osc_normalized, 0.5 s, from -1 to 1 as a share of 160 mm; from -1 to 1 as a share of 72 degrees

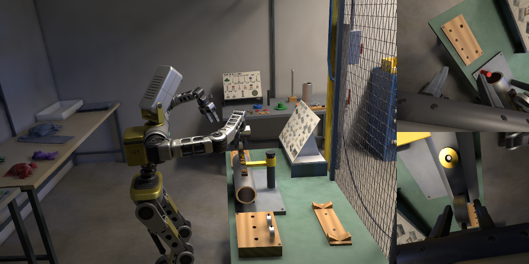R 505 61 1025, 4 26 -97, -99 13 0, 42. L 392 340 1099, 41 0 -91, 55 -80 25, 56. Base. Camera 202 -1639 1775, 4 94 -35, 99 -8 -10

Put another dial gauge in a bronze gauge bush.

[0.004, -0.110, 0.430, -0.003, 0.000, 0.000, 0.24, 0.000, 0.000, 0.000, 0.000, 0.000, 0.000, -0.02, 0.000, 0.000, 0.000]
